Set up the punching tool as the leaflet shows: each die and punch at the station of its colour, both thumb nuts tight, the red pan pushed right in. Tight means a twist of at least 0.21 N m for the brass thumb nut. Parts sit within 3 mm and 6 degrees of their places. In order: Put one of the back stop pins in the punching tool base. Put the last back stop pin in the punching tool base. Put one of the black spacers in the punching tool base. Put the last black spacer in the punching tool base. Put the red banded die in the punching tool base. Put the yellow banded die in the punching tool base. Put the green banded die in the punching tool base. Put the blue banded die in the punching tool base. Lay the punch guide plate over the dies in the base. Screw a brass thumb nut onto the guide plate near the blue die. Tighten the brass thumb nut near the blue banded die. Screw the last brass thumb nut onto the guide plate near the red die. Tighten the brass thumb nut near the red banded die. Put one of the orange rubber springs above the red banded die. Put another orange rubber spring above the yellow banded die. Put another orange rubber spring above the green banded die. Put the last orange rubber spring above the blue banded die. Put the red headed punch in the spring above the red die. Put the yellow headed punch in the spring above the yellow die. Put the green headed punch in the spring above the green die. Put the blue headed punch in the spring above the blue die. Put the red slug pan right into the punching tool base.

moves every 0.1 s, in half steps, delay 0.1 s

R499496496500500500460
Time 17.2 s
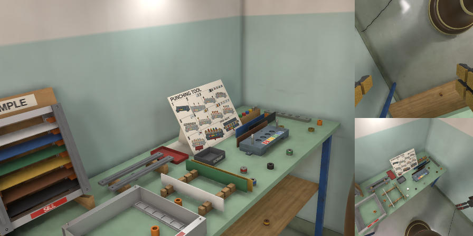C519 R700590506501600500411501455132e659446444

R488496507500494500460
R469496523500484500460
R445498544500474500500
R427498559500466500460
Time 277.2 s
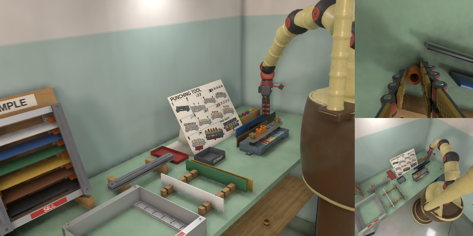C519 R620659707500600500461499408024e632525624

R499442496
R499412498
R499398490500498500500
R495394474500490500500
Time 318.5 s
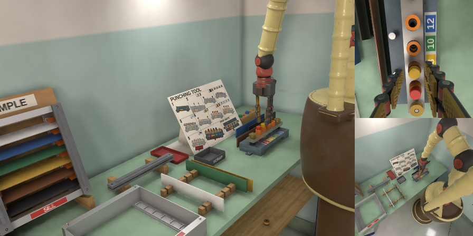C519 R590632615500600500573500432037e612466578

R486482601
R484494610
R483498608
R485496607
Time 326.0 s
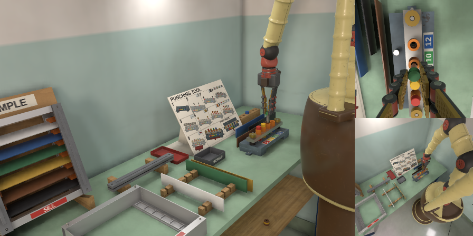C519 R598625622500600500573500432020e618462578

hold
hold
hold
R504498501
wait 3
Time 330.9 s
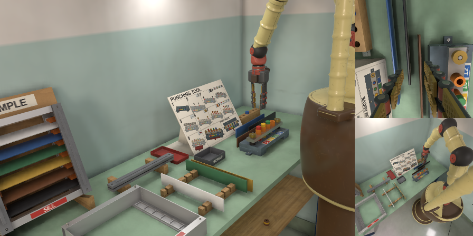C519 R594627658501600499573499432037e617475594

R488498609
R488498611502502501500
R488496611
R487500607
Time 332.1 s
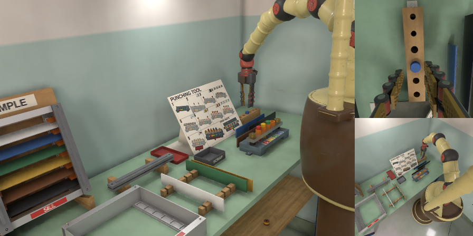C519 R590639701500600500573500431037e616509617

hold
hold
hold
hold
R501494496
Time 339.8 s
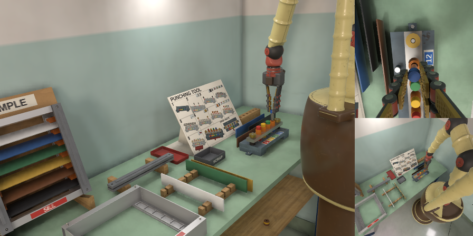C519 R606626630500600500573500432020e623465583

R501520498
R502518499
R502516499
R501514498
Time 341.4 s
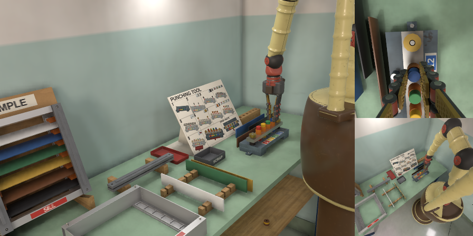C519 R606636630500600500573500432020e621472588

hold
hold
hold
hold
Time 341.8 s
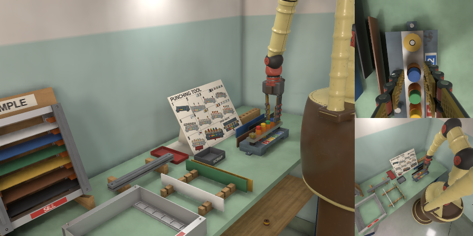C519 R606637630500600500573500432034e621472588

hold
R502472499
R495450495500506500500
R466448480500528500500
R433466460500550500500
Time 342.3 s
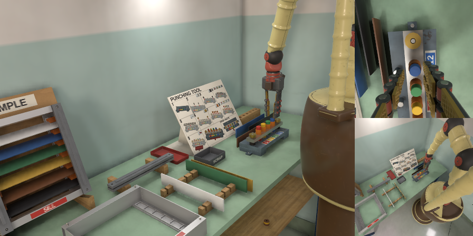C519 R605630629500600500570500429034e622468585

R411482453500564500500
R404492449500572500500
R403498447500574500500
R405498447498574501500
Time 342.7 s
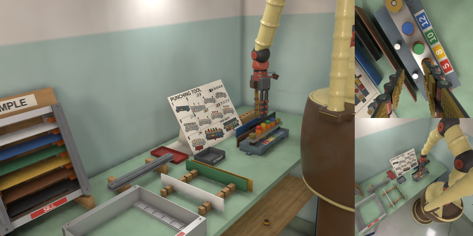C519 R585627619500600501529501404034e612465578

R406498449498574501500
R406498449499574502500
R404498449501572502500
R400496452501572502500
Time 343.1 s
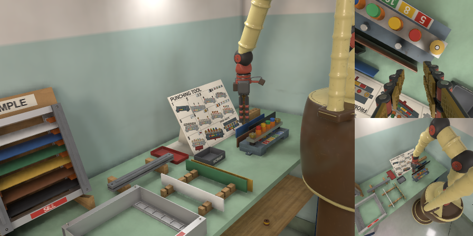C519 R564627609501600501475501403034e600466571

R399498457499572502500
R397498461499572502500
R397498463499570502500
R394496468499568502500
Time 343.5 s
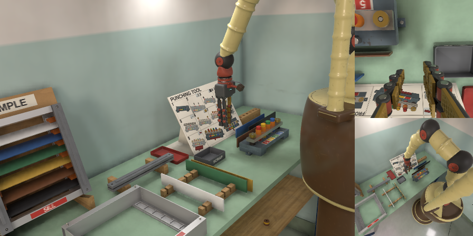C519 R542627600501600501429501430034e588469565

R395498472499566502500
R392498477501564502500
R393498479501562502500
R391496480499562502500
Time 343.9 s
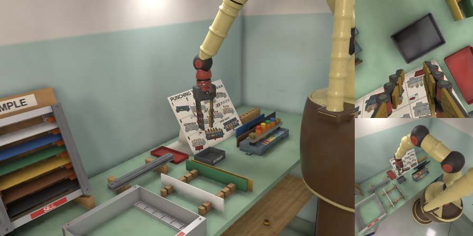C519 R518627594501600501404501471034e576475560

R393496479499562502500
R393496479501564502500
R393496479501564502500
R393496479501562502500
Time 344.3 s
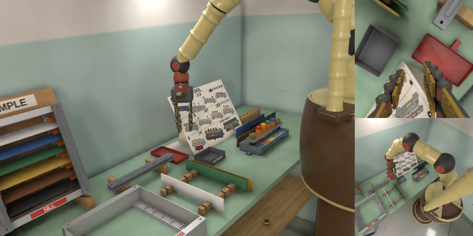C519 R494627590501600500402501518034e565484557

R395500480501562502500
R399508479501560502500
R419534484501548502500
R445558490501534502500
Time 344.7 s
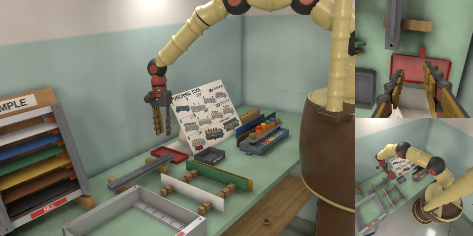C519 R471629586501600500419501559034e554497554

R476560494501518504500
R495542497
R506524498
R508514500
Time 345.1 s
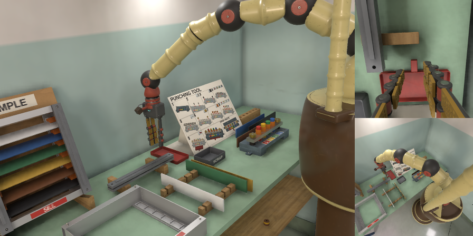C519 R466641585500600500427500568034e548511553

hold
R502500499
hold
hold
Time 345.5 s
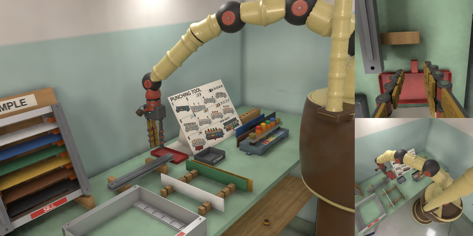C519 R466643585500600500426500568034e548512554

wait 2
R504494499
R506494500
hold
R504494499
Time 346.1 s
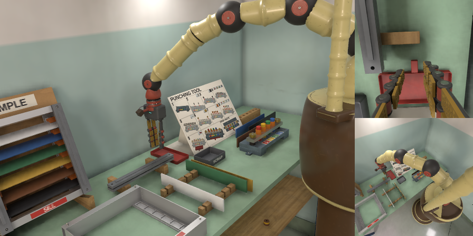C519 R466642585500600500426500568034e548512554

hold
hold
R501514498
R499534498500502500500
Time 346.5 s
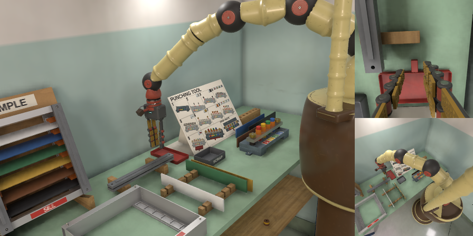C519 R466642585500600500426500568034e548512554

R499552498
R498554499
R501550498
R504538499
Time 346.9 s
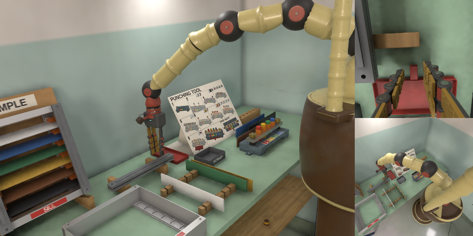C519 R465653585500600500427500568034e546521554

R506524498
R504514499
hold
hold
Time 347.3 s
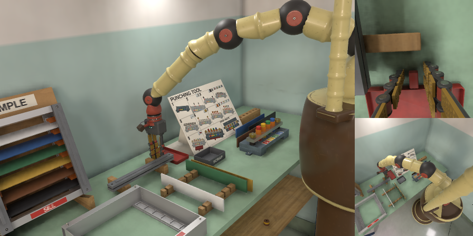C519 R465660585500600500427500568034e546527554

hold
hold
R504496499500500500467
hold
hold
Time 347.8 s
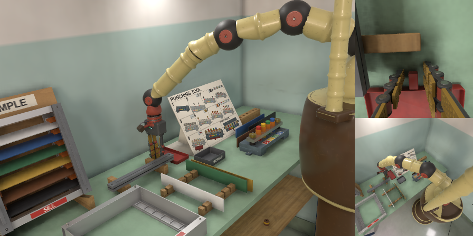C519 R465660585500600500427500568034e546527554

hold
hold
hold
hold
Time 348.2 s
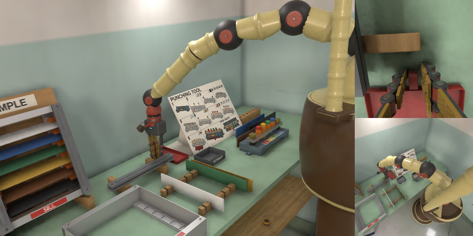C519 R465660585500600500427500568021e546527554

hold
hold
hold
hold
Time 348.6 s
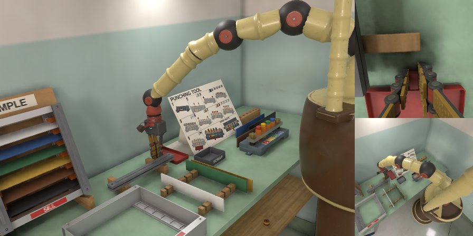C519 R465660585500600500427500568016e546528554

hold
R504470499
R504444499
R502410499
R506396498
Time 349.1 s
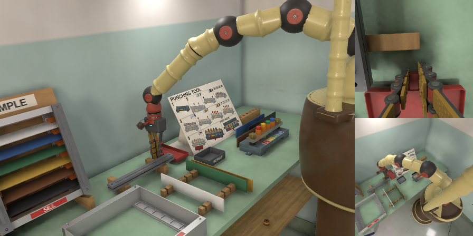C519 R465655585499600500427499568015e546522554

R504384499
R509390494
R533414475499496498500
R563446450499492498500
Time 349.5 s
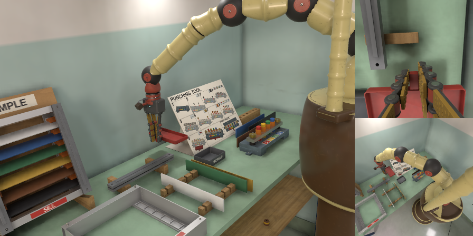C519 R466633585499600500427499568015e550504553

R584474434499490498500
R589486431499488498500
R591494430499488498500
R589496431499488498500
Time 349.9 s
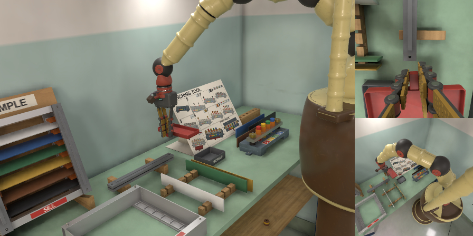C519 R481626572499600500422499563015e558486546

R590498433499488498500
R591496430499488498500
R591496430499490498500
R591496430499488498500
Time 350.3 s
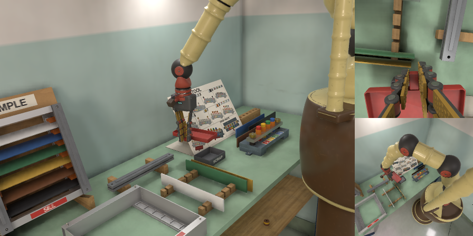C519 R500626557499600501417499556015e566475539

R592496432499488498500
R593496436499486498500
R600496448499482498500
R606496463498478499500
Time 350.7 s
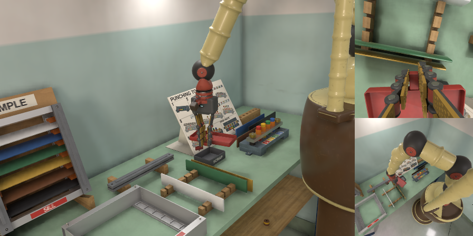C519 R519626543499600501412499548015e574467531

R610496485498474499500
R609496506499470498500
R607498527499468498500
R605498542499466498500
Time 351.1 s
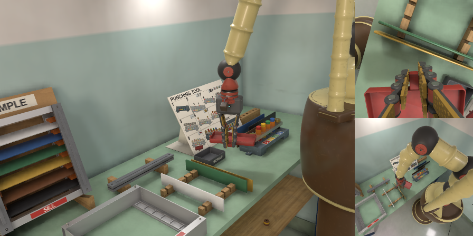C519 R544626539499600500404499527015e586459531

R599496552501464498500
R597496555501462498500
R597496555501464498500
R597498555502464499500
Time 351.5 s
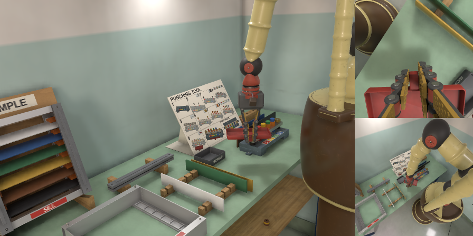C519 R563626549499600499400499503015e593457538

R597496555502464499500
R597496555501464498500
R597498555501462498500
R596498557502462499500
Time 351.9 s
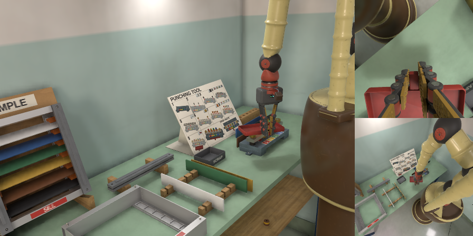C519 R584626561499600499403499477015e604455547

R596498557502464499500
R596496557502464499500
R598496557501462498500
R598498559503462497500
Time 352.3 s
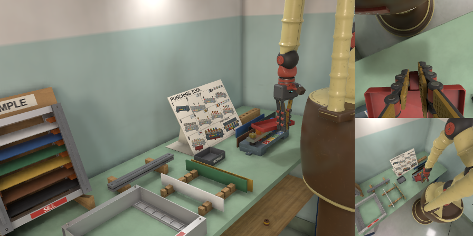C519 R604626573499600499413498452015e618455556

R597504559503462497500
R589514555501462498500
R559548536501474498500
R529584517502490499500
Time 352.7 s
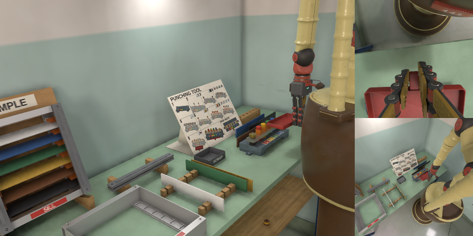C519 R624627585499600499429499430015e631456567

R507602504
R499598502
R500580500
R501558498
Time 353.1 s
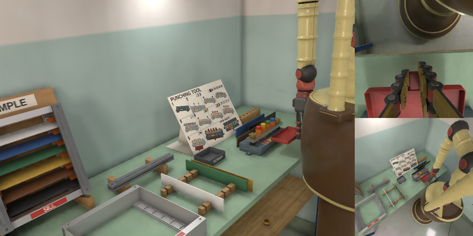C519 R628648588500600499432499427015e629474583

R501536498
R499520498
R500510500
R500504500
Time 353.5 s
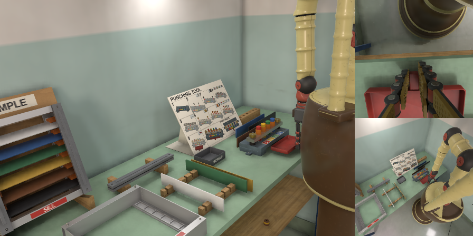C519 R628657587500600500432500427015e628484588

Re520508414
Re522506411
Re522506411
Re522506411
R502498499
Re522506411
R500498500
Re520506412
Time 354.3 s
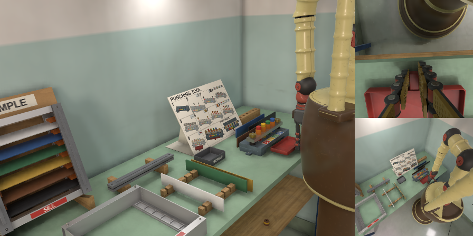C519 R628658588500600500432500427015e628485588

R499498498
Re520506412
Re522506411
R502498499
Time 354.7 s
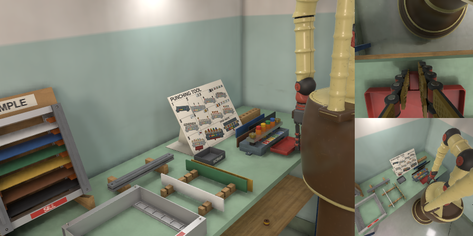C519 R627659588500600500432500427015e628485588

R498500501500498500500
R493504504
R488504507500498500500
R485502512
R485498512
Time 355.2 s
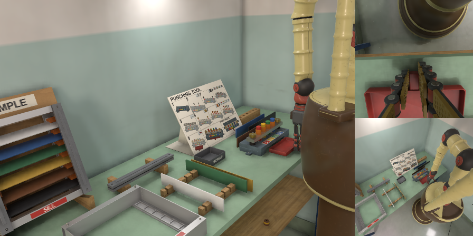C519 R626660589500600500433500426015e626486589

R488498509
R493498506
R499498502
hold
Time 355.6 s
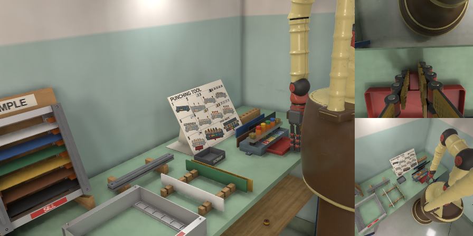C519 R623660591500600500433500426015e624486589

hold
R497498503
R488498509
R480496520
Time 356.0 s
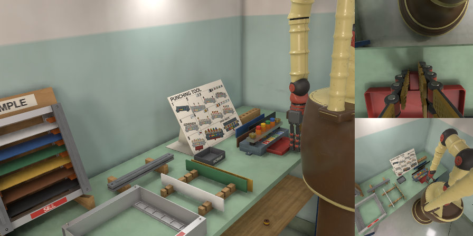C519 R622660592500600500433500426015e624487589

R474496526
R467498532
R463498533
R467498530
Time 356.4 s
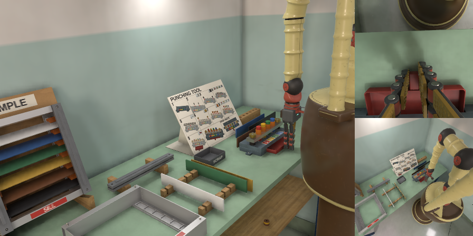C519 R617660597500600500433500426015e620487589

R472498528
R480498520
R489498511
Re484500531
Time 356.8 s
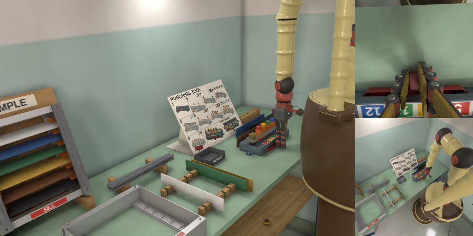C519 R610660603500600500433500426015e615487591

Re487500530
R502496499
Re487500530
Re487500530
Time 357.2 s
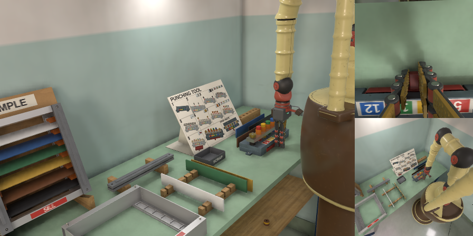C519 R609660604500600500433500426015e615487591

hold
hold
R501498498500498500515
hold
R501496498500500500500
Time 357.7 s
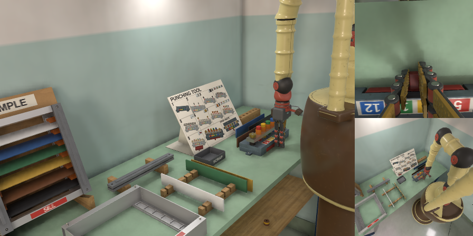C519 R609660604500600500433500426015e615487591

R502496499
hold
hold
hold
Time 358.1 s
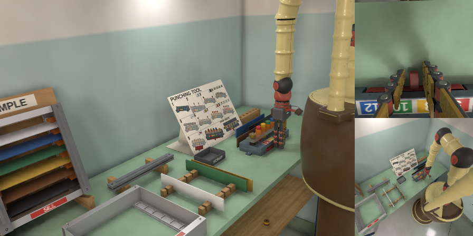C519 R609660604500600500433500426031e615487591

hold
R505474497500500500514
R507444494
R507414494
R504398493
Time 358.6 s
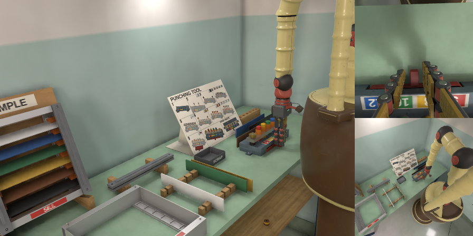C519 R610655604500600500433500426031e616482589

R496392493500498500500
R481396491500494500500e514422430
R449426480498484501500e490446439
R417458468498476501500e458476453
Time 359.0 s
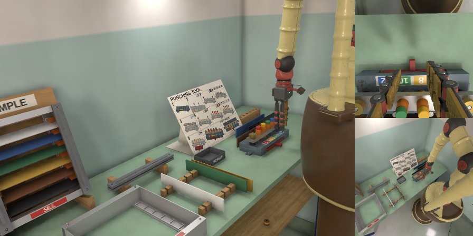C519 R608633602500600501435501424045e620463575

R398482461498472499500
R394494458498470501500
R395500456498468501500
R397498455499468502500
